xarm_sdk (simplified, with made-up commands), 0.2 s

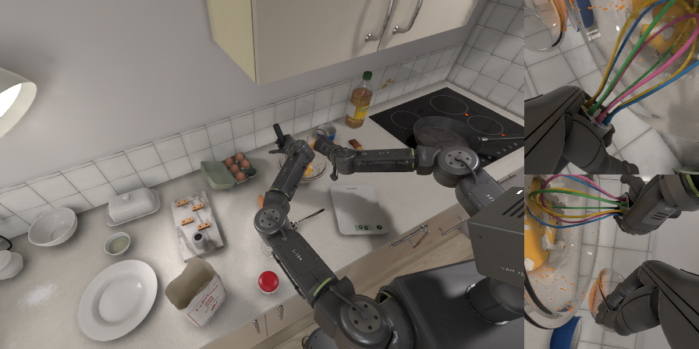R 718 24 121, 69 -44 -58, 65 74 20, 0, tips 15 31 105, 17 43 106, 4 40 103, -10 41 102, -22 46 92. L 766 209 112, 56 69 -46, -69 69 19, 9, tips 13 -2 105, 17 -25 71, 5 -23 65, -7 -20 62, -14 -28 82. Base. Camera 10 398 836, 65 -11 -75, -20 -98 -4
right.set_servo_cartesian([717.9, 23.8, 121.0, 160.7, 52.3, 123.2])
right.set_gripper_position(0)
right.move_thumb(15.1, 31.1, 104.9)
right.move_index(17.4, 43.0, 105.7)
right.move_middle(3.7, 40.1, 103.2)
right.move_ring(-10.2, 41.2, 101.6)
right.move_little(-22.5, 45.5, 92.0)
left.set_servo_cartesian([766.1, 208.9, 112.3, 157.4, 60.3, -154.9])
left.set_gripper_position(99)
left.move_thumb(13.0, -2.2, 104.9)
left.move_index(16.5, -25.5, 71.0)
left.move_middle(5.4, -23.1, 65.5)
left.move_ring(-7.3, -19.7, 62.3)
left.move_little(-14.4, -27.7, 82.1)
base.move(0.0, 0.0, 0.0)

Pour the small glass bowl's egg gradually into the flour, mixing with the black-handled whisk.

right.set_servo_cartesian([727.8, 7.8, 124.1, 160.7, 51.6, 123.2])
right.move_thumb(15.8, 54.6, 94.6)
right.move_index(16.1, 27.6, 99.7)
right.move_middle(3.3, 38.5, 102.0)
right.move_ring(-9.9, 40.0, 100.6)
right.move_little(-23.9, 44.3, 91.1)
left.set_servo_cartesian([747.4, 171.4, 103.0, 162.2, 55.0, -150.9])
left.set_gripper_position(92)
left.move_thumb(12.5, -2.9, 105.0)
left.move_index(16.5, -24.9, 69.1)
left.move_middle(5.7, -23.5, 64.0)
left.move_ring(-7.3, -19.7, 59.9)
left.move_little(-12.8, -26.9, 81.1)
base.move(-0.1, 0.2, 0.0)
